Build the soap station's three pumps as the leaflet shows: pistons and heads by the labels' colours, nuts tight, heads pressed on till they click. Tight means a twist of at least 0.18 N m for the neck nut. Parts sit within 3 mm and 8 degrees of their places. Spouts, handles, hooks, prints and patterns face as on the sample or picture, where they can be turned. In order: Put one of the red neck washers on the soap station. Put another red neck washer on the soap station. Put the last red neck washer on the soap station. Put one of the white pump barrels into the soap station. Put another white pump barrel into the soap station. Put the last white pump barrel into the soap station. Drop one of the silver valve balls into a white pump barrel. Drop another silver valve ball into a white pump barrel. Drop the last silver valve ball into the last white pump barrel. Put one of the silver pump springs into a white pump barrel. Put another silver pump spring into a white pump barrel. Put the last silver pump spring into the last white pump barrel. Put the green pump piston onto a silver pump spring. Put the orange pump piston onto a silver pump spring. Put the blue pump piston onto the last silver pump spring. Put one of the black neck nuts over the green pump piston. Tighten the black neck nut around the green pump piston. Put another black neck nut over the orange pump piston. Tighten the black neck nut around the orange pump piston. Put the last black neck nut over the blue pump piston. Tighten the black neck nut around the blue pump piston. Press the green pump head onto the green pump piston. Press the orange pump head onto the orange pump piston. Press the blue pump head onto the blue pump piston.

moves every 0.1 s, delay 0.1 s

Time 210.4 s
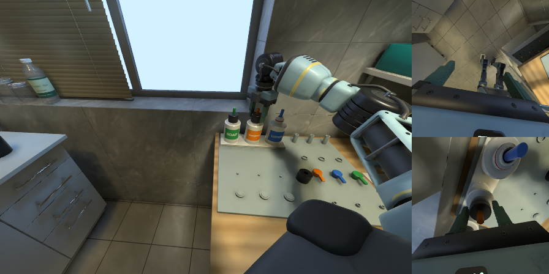C537 R552577390500600500561500421053e590538326 L415528243500600500584500555110e393485171 E467536

R500500500500443500500
R500500500500443500500
R500500500500443500500
R500500500500447500496e501498500
R500500500500467500500
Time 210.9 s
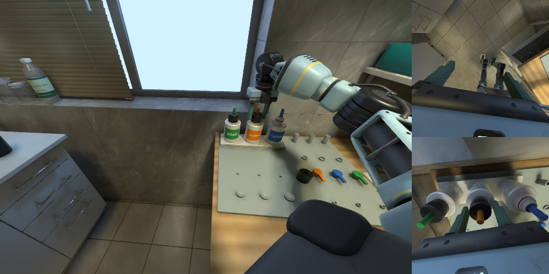C537 R552577390500600500599500516053e590539326 L415528243500600500584500555110e393485171 E467536

R500500500500488500496
R500500500500498500496
R500500500500500500496
R500500500500501500496
hold
